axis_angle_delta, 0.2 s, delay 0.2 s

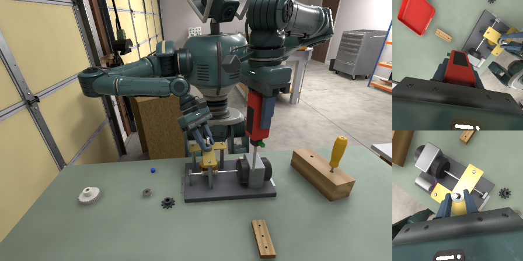R 394 -74 152, 35 36 -86, 70 -71 -1, 29. L 553 38 318, 1 0 -100, -97 -25 -1, 42. Base. Camera 958 -104 526, -87 -1 -49, 3 100 -6

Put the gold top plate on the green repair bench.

right position: -0.1 0.0 6.0; rotation: -0.48 -0.85 -0.21 0.2; gripper: 0.0
left position: -0.1 0.0 0.1; gripper: 3.2
